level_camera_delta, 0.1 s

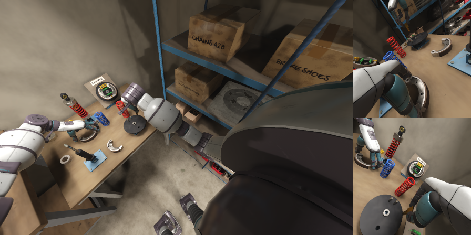R -274 601 487, 8 99 12, -72 -3 69, 5, tips 22 40 153, 24 75 155, 8 55 79. L -628 741 378, 0 100 0, -78 1 -63, 119, tips 21 14 152, 30 -130 154, 6 -130 154. Base. Camera 1506, 0 82 57, 100 0 0

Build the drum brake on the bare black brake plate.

R505511451499501499495t501511497i502489497m500500500 L500500500t500500500i500500500m500500500 B500500500
